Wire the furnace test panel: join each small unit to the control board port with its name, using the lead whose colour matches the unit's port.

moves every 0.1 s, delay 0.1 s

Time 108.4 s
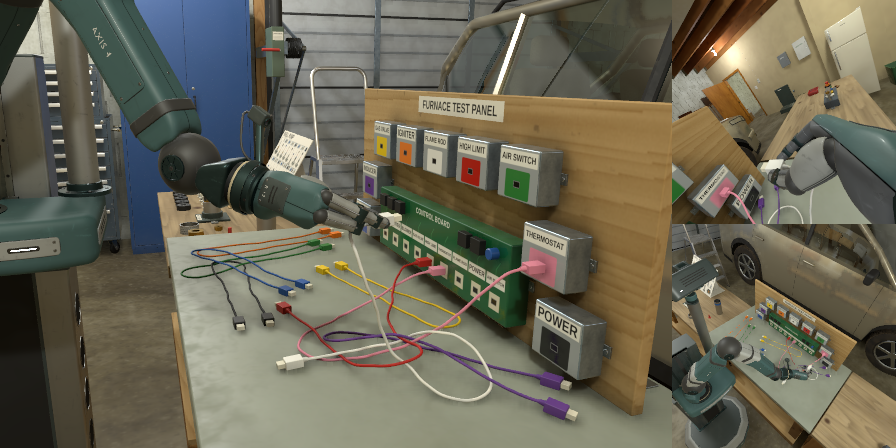C514 R511542420589534530531502405005t515533624i515561626m506545563e403457450

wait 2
B497500500
B489500500
B477500500
B465500501
B454500501
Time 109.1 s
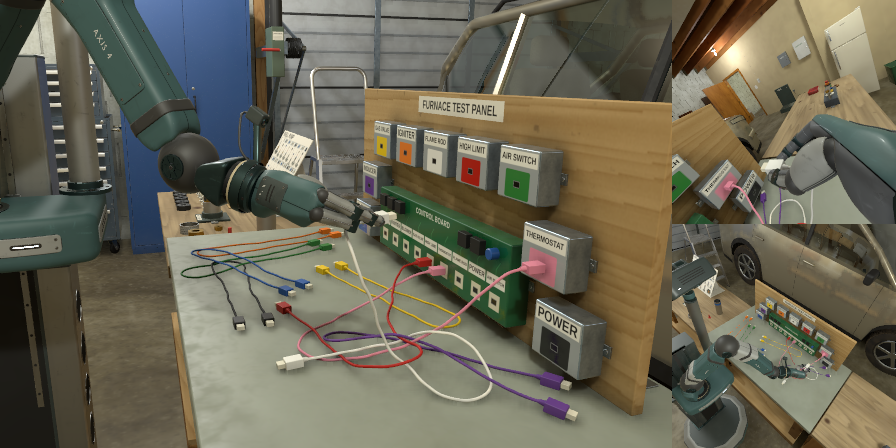C514 R509542428589534530532502405005t515533624i515561626m506545563e401457458

B446500502
B439500502
B435500502
B433500501
B433500502
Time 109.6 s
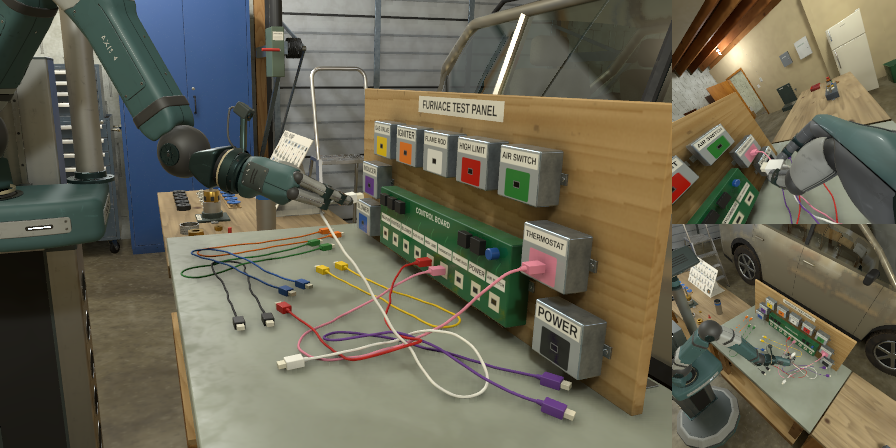C514 R500542456589534531532502405005t515533624i515562626m506545563e393457482

B436500502
B442500502
B450500501
B458500501
B469500501
